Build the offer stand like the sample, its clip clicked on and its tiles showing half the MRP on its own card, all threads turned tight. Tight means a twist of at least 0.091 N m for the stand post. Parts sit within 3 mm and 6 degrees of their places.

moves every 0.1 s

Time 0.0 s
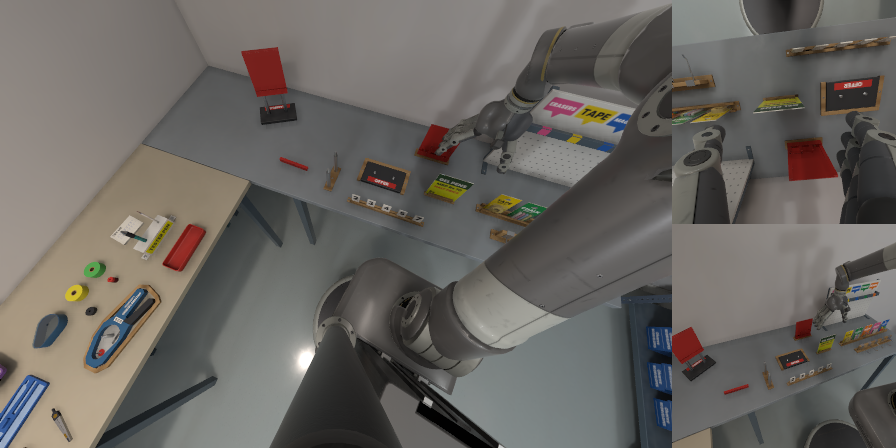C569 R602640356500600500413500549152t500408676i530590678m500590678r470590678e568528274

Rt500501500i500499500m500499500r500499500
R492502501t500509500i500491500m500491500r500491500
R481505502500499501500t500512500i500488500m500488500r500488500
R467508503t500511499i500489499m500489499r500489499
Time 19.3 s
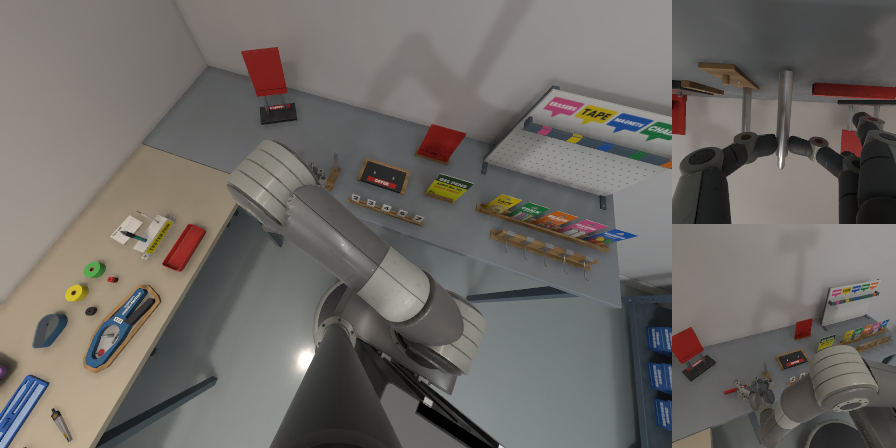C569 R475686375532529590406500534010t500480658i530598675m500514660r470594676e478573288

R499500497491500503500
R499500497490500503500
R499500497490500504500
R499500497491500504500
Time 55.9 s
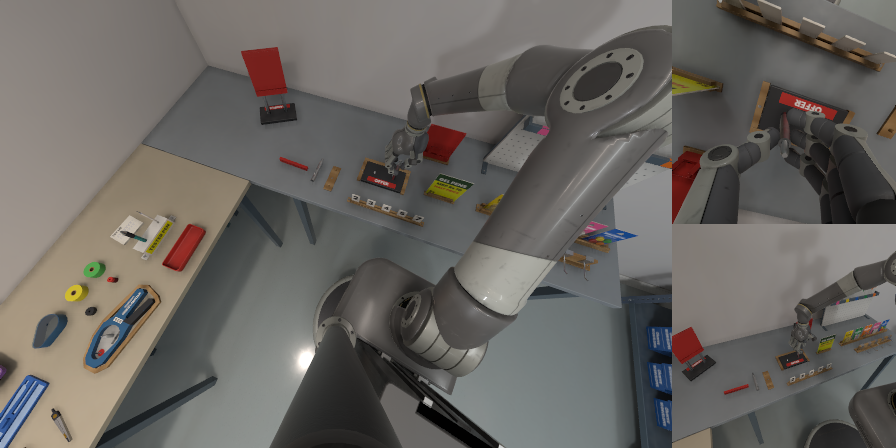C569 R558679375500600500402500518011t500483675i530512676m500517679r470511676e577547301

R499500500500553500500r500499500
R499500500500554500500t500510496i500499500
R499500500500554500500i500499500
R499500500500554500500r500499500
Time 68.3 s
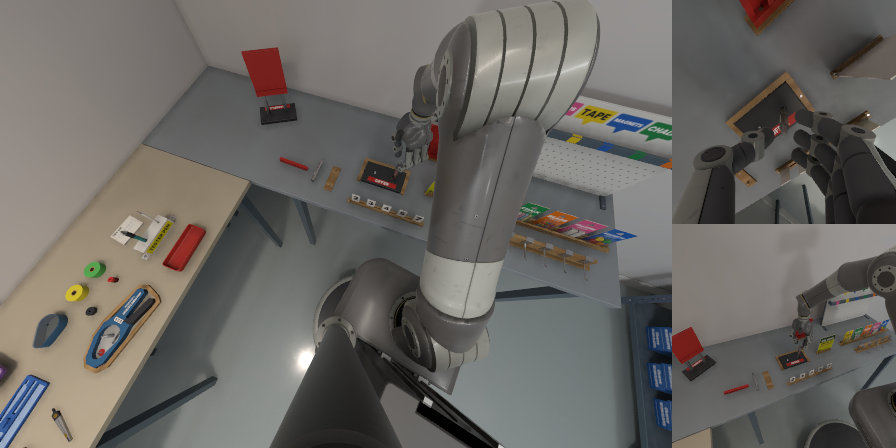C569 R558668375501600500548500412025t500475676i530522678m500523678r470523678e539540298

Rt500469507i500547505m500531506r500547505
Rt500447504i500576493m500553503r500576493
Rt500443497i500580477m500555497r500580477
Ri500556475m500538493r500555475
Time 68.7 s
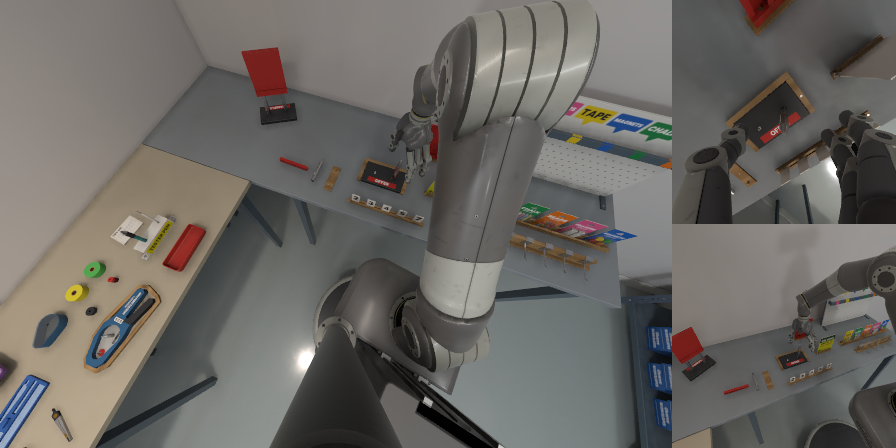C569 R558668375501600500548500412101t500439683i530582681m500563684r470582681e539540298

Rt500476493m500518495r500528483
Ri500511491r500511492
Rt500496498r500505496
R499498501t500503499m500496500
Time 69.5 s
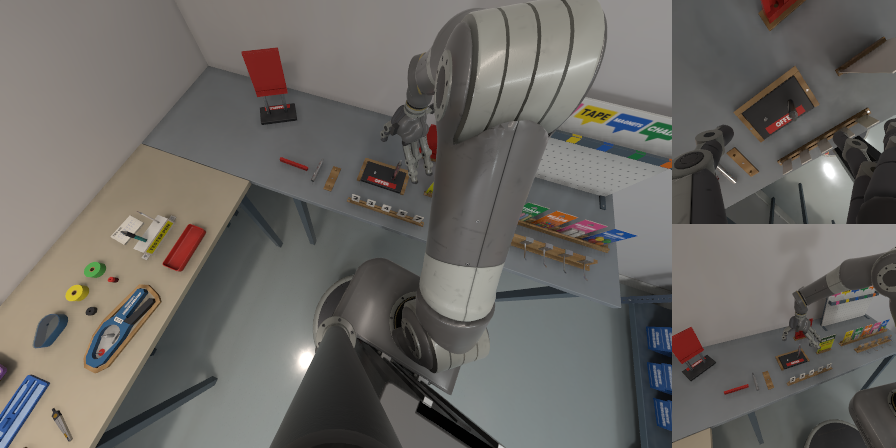C569 R553663376501600500552500415137t500419676i530625657m500579679r470625657e537539296

R453508513500487500500t500507500m500489500
R452512512500487500500t500506500m500488500
R452514512500487501500t500507500m500488500
R452515512500487501500t500507500m500488500
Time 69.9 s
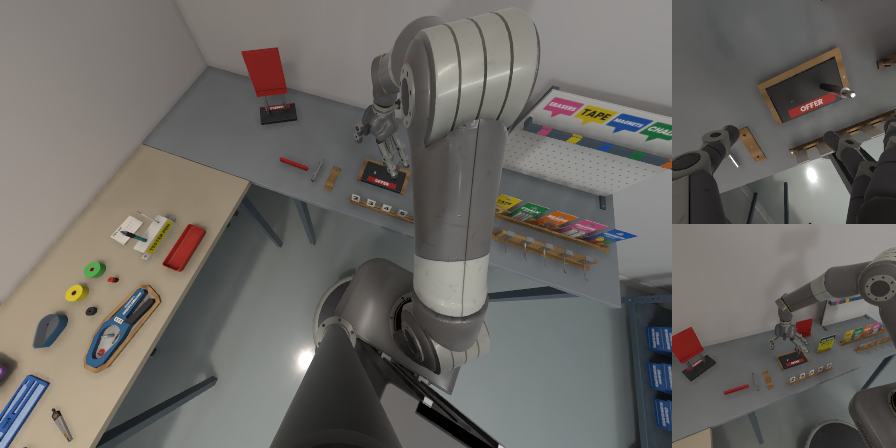C569 R530667382500600500570500428112t500428676i530625657m500563678r470625657e529544300

R452515512501487500500t500508499m500488500
R452515512501487500500t500508499m500488500
R452515512501487501500t500509500m500488496
R454515512500487501500t500509500m500488490
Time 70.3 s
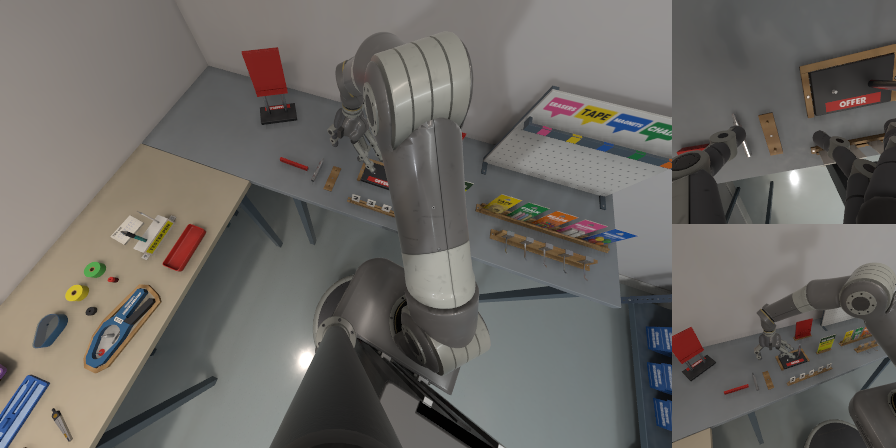C569 R508674387500600500583500444088t500437676i530625657m500548677r470625657e521552305

R454517511500488500500t500510500m500487483
R457520511501489500500t500510500m500488487e486524513
R462526510501490501500t500510499m500489492e488525514
R471530509501492501500t500512493m500490498
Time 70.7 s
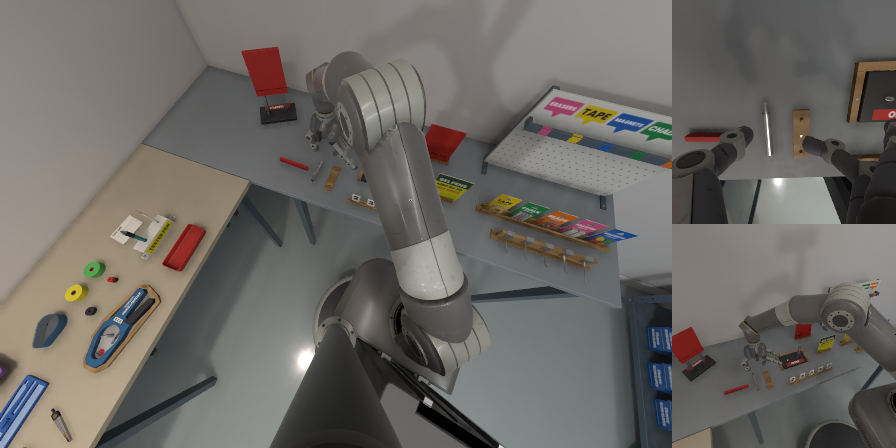C569 R491682391501600500591499458063t500446676i530625657m500533661r470625657e514563311

R479533506501494501500t500512487m500494499
R487533503501496501500t500512484m500496500
R495527501t500511488
R499518500t500509494
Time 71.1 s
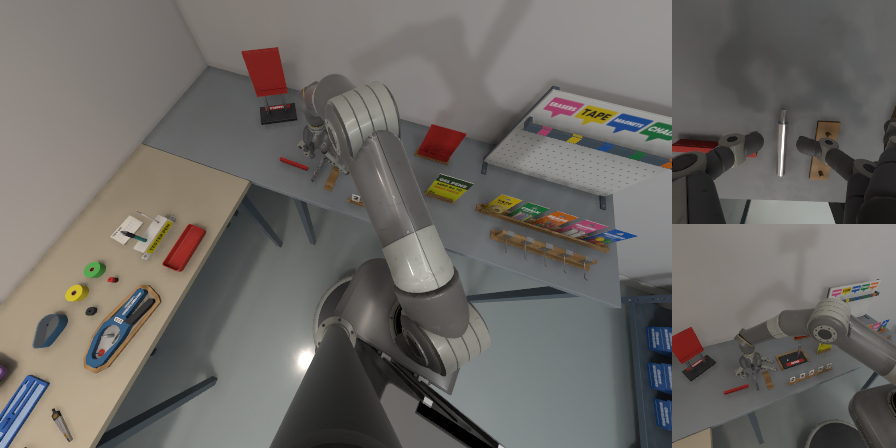C569 R482698393500600500594500466038t500464660i530625657m500525660r470625657e510573316

R500509499500500500500t500507498
Rt500505500
Rt500495503m500497499
R501499500t500503501m500500499
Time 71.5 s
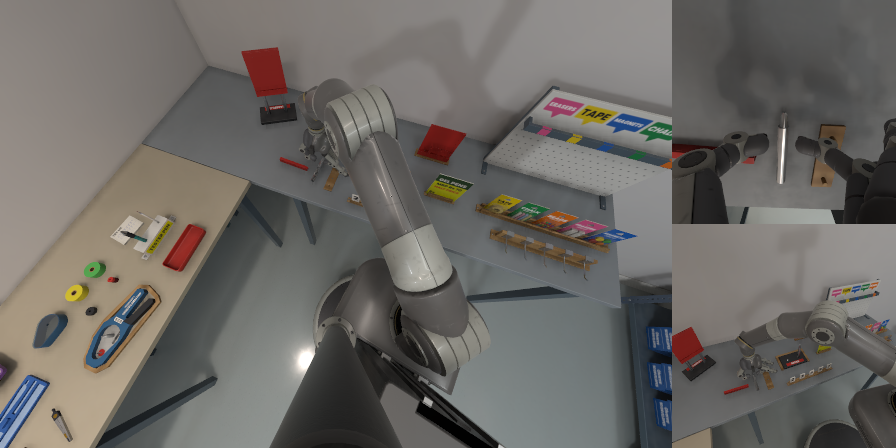C569 R482700393500600500594500466031t500470658i530625657m500524660r470625657e509575317

Rm500501500
Rt500505499
hold
hold
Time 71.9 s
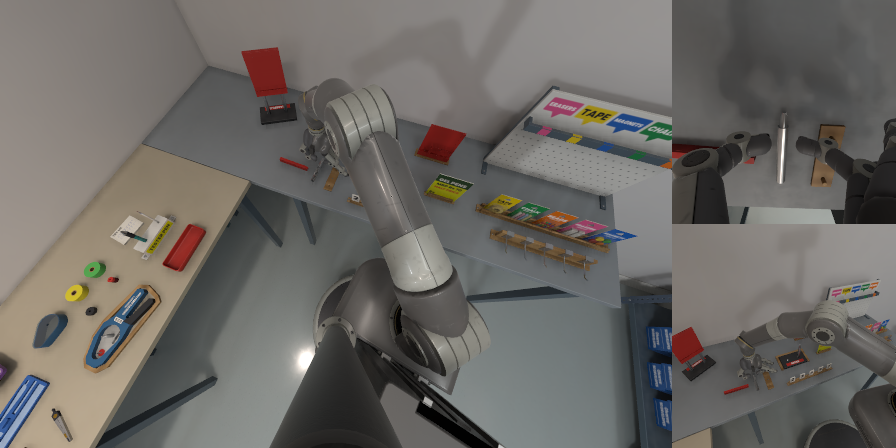C569 R482700393500600500594500466029t500473658i530625657m500525660r470625657e509574317

R500507501
R500513501
R501514500
R501510500
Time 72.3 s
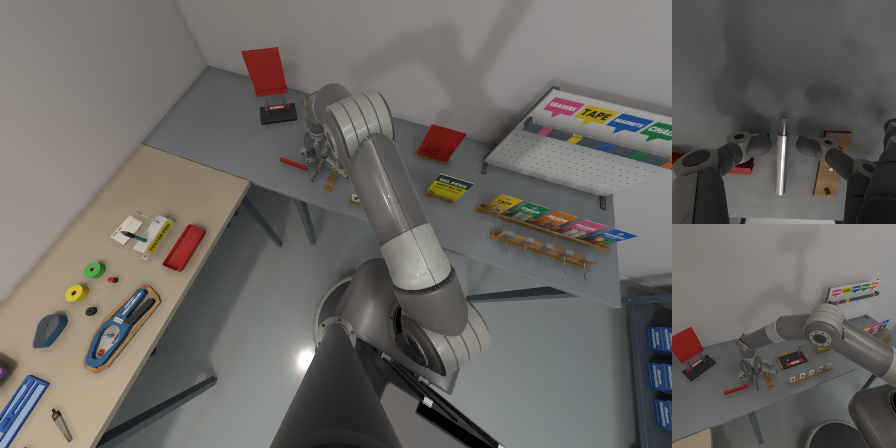C569 R482705394500600500594500466029t500473658i530625657m500525660r470625657e509577318

R500506500
hold
hold
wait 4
R501500500t500504499m500495500
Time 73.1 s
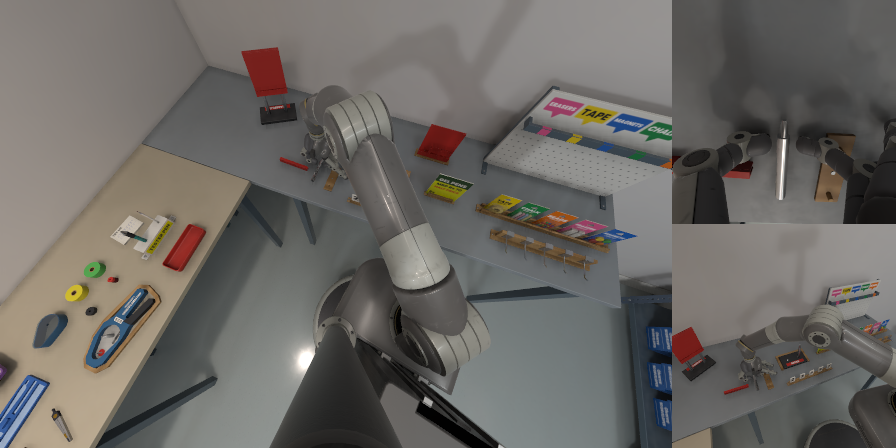C569 R482706394500600500594500466029t500473658i530625657m500525660r470625657e509578318

hold
Rt500504500m500495500
R500500499t500503500m500495500
Rt500503500m500495500
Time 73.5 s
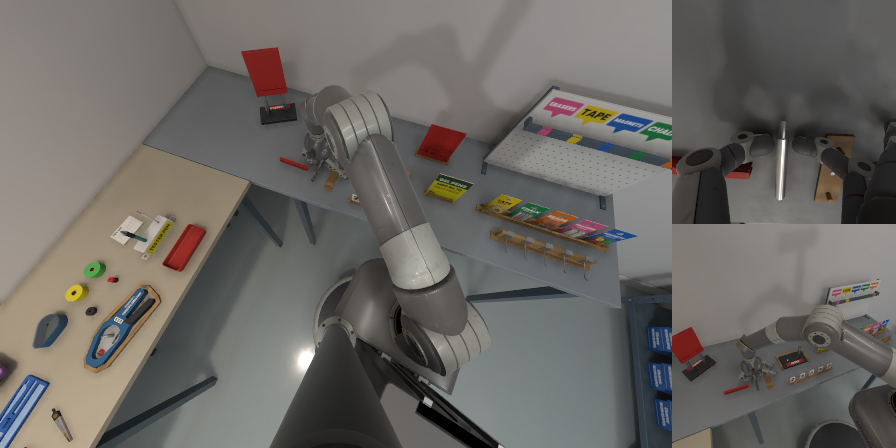C569 R482706394500600500594500466019t500477658i530625657m500519660r470625657e509578318

Rt500503500m500495500
R500499500500499500500t500504500m500495500
Rt500504500m500495500
Rt500500499i500500501m500499499
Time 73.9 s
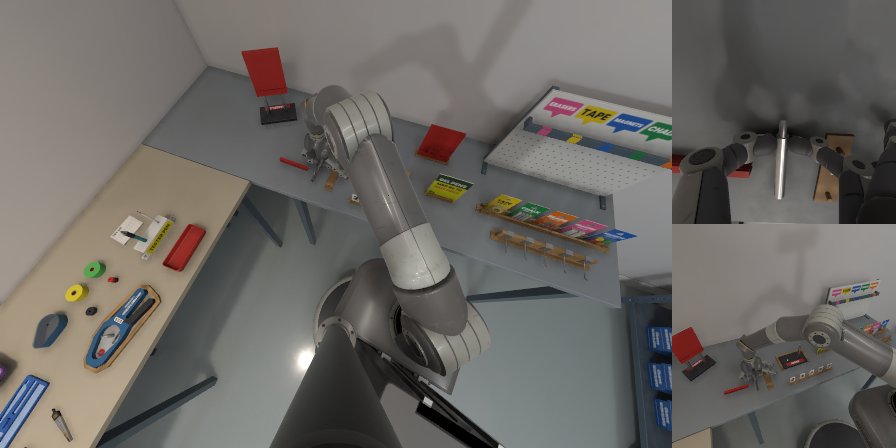C569 R482706394500600500594500467012t500480659i530625657m500515661r470625657e509578318

Rt500501498i500496504m500496497r500497503
Rt500502497i500493506m500495496r500492507
Ri500493506r500491508
Rt500504499i500492506m500494498r500491507
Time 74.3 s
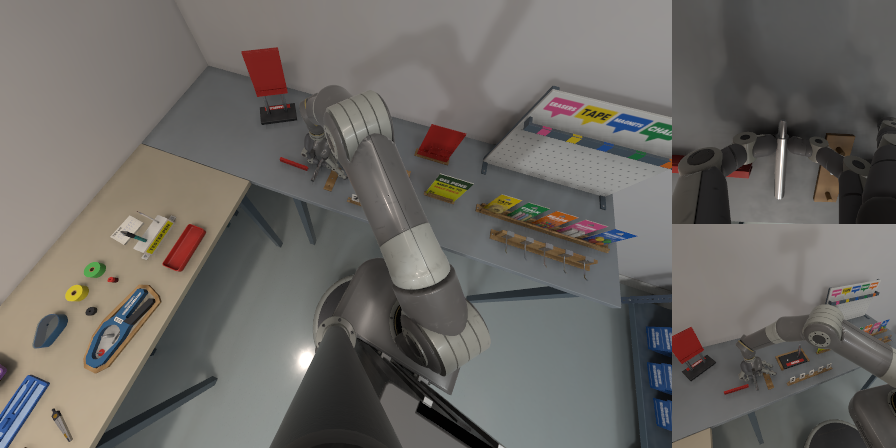C569 R482706394500600500594500467011t500480657i530620661m500514659r470620661e509578318

Ri500492506r500491507
R500497500i500492506m500495498
R500496500i500492505m500494497r500492506
R500497500i500492505
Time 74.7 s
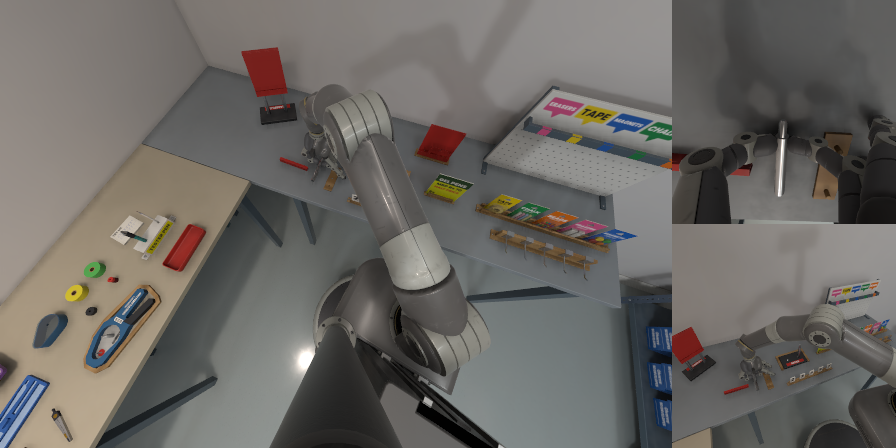C569 R482705394501600500594500467010t500480658i530611668m500513660r470612668e509578318

Ri500492505
Ri500492505
Ri500492505
R499500500
R499496500
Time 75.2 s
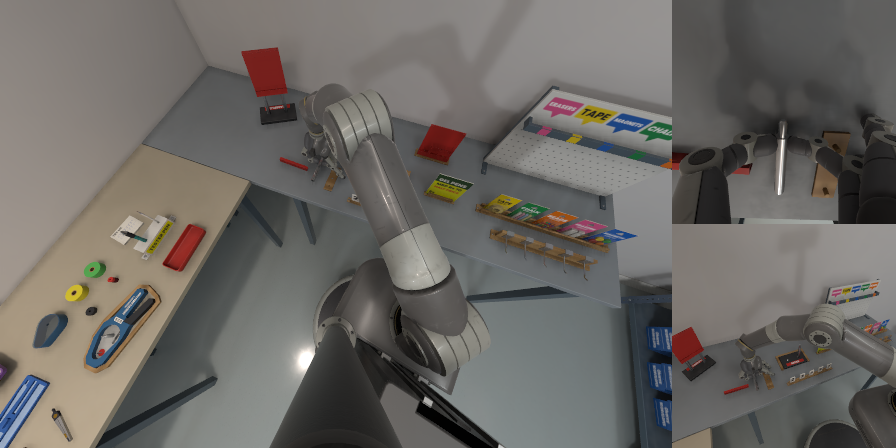C569 R482704394501600500594499467010t500480658i530606671m500513660r470609670e509577318

R500491500500497501500
R503484499500483501500
R506479499500467501500
R507480498500459500500
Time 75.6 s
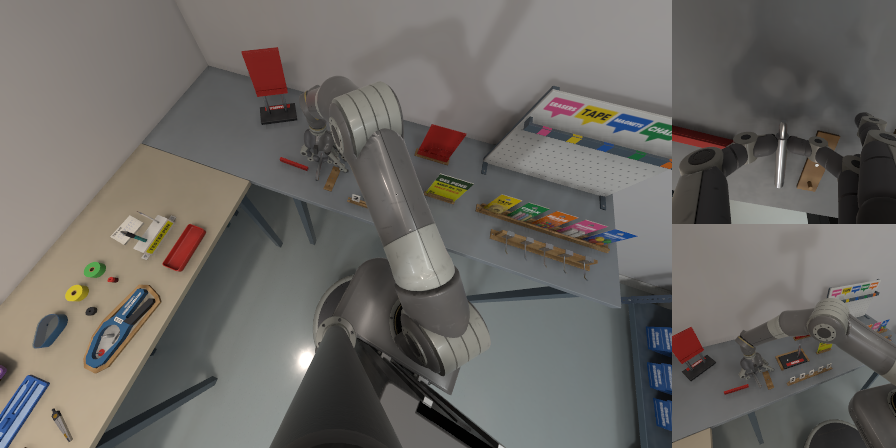C569 R483698393500600500600500492010t500480658i530600674m500513660r470608670e512573317

R507482499500456500500
R507484498500455499500
R508484499500455499500
R507485498499455498500
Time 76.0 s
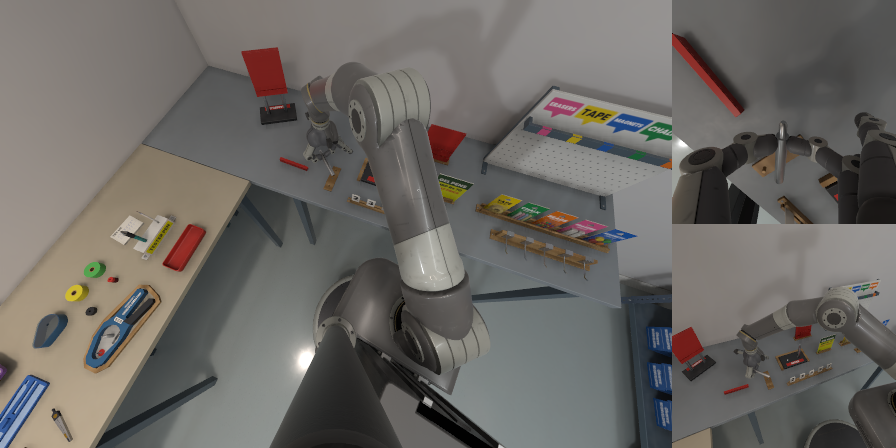C569 R486690393501600501581499558010t500480658i530600675m500513660r470608670e520567317

R508487498499455497500
R508488498500455496500
R509488498500455495500
R509490497499455494500
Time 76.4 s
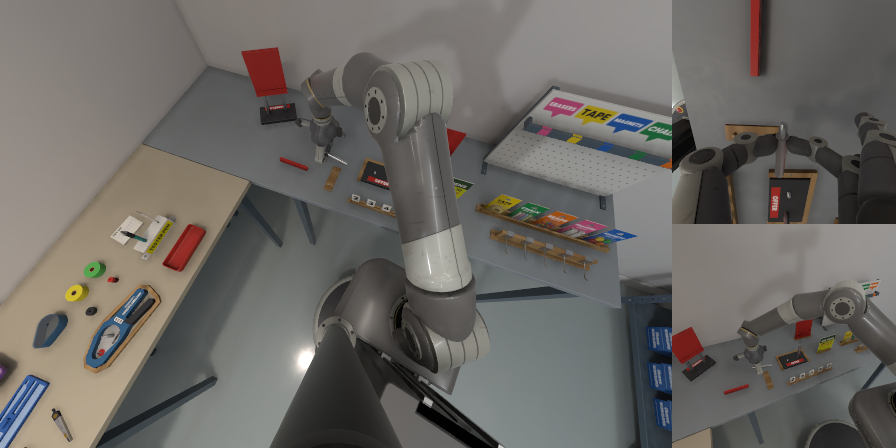C569 R490685392504600503533496594009t500480658i530600675m500513660r470608670e525563316

R509491497498456493500e511494498
R510491497498456492500
R511492497497456491500
R509492497496456490500t500504498i500499500
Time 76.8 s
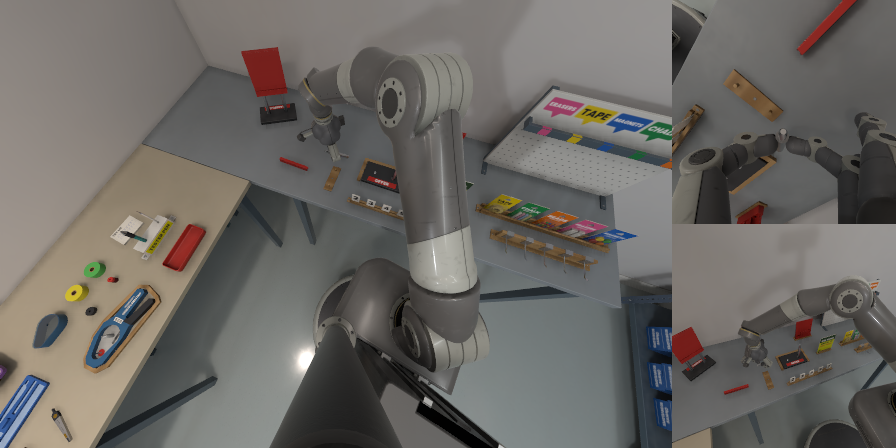C569 R495681391513599507457499590009t500480658i530600675m500512660r470608670e529560315

R510493497495456490500
R510493498494456490500
R511492497494456489500i500497501
R510492497493457488500
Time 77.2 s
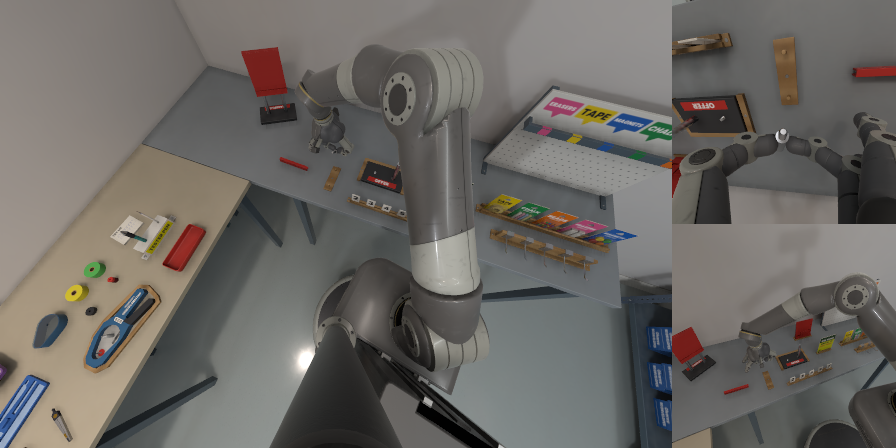C569 R500678390523597512410516541009t500481658i530598675m500513660r470608670e530557313

R509492497491457487500
R510493497490457486500i500498501
R512494497490458485500
R512494496489459483500
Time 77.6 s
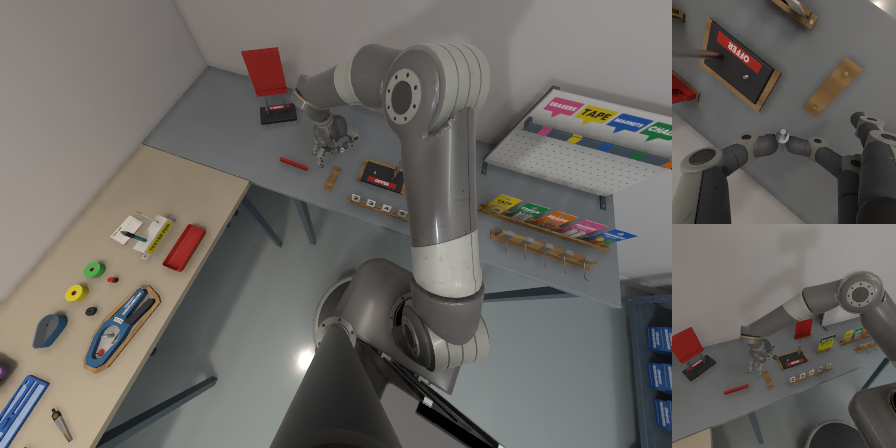C569 R505675389533593517410537475009t500481658i530595676m500513660r470608670e530555311

R513493496488459481500
R514494496487461479500
R515495496486463477500
R515497495486467476500
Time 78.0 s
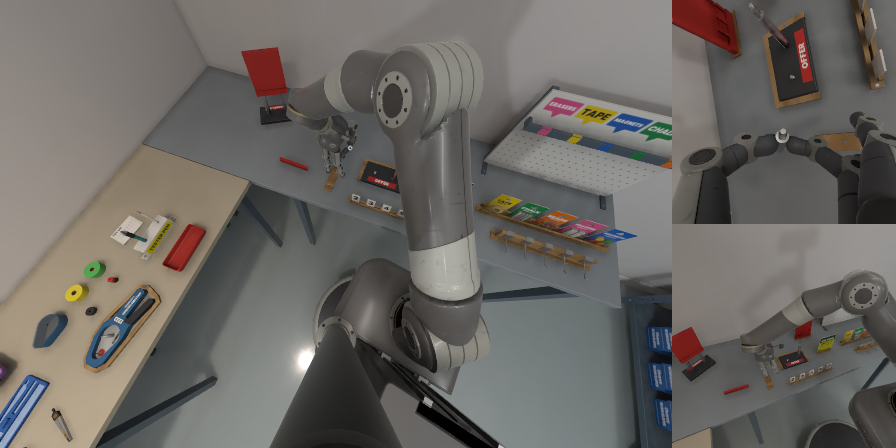C569 R511672388549584525457548423009t500481658i530595676m500513660r470608670e526554309

R515498496488472477500
R515499496489477478500
R515499496490481478500
R514500496491484478500
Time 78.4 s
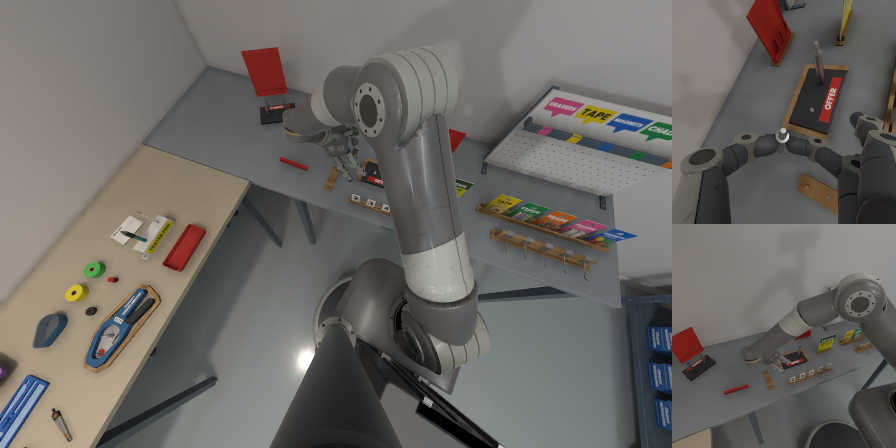C569 R518671386564569533506539408009t500481658i530595676m500513660r470608670e519555308

R514500495491486478500
R514501496491488478500
R514501496492490478500
R514501496494492479500
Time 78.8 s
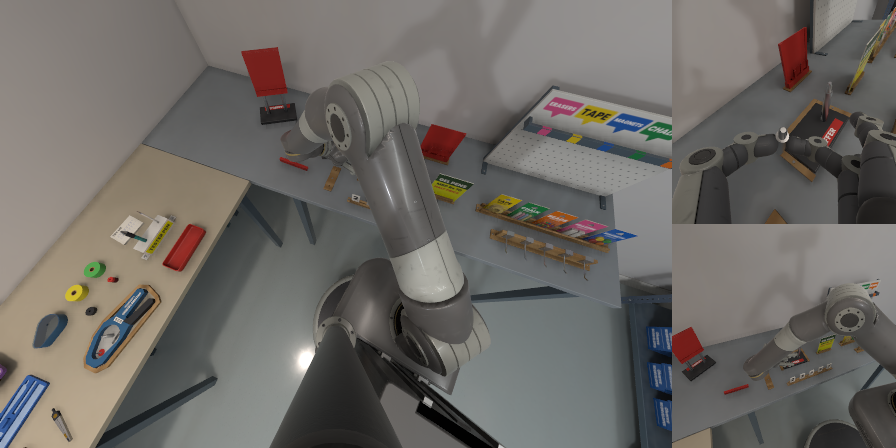C569 R525670385578550539534519408009t500481658i530595676m500513660r470608670e510560307

R515502496495494481500
R516503496497495482500
R515504496500497482500
R515504496502499483500e480525503
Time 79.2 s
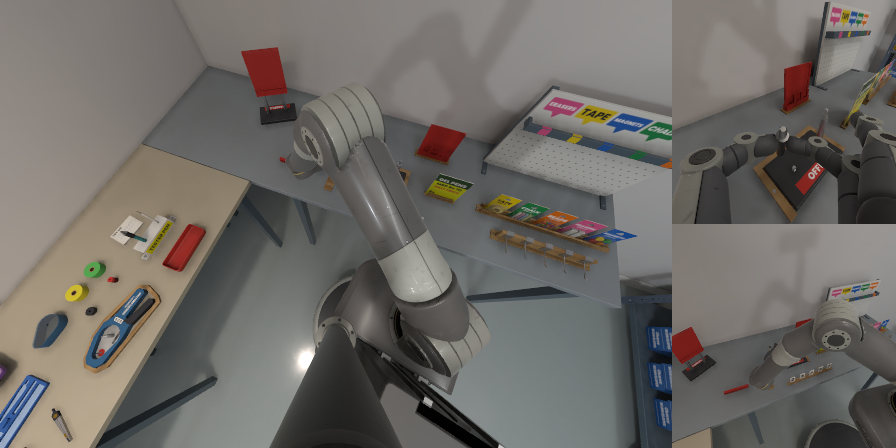C569 R532671383586528543544503410009t500481658i530595676m500513660r470608670e500569307

R515504496504499484500e482526504
R516505496506500485500
R514507496506500487500
R509508498504500491500
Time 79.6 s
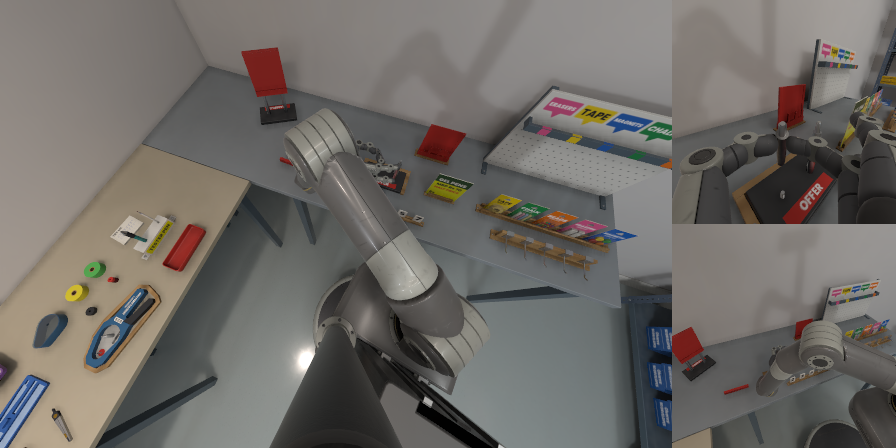C569 R538673382589508545545500411009t500481658i530595676m500512660r470608670e492581309

R505509499503500496500
R503507499502500498500
R502505499
hold
